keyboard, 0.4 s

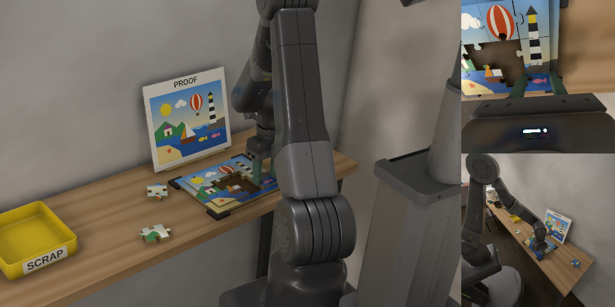R 129 798 1294, -1 100 -1, 77 1 64, 47. Base. Camera 822, 2 49 87, 100 -5 0

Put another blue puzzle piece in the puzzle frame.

> z15
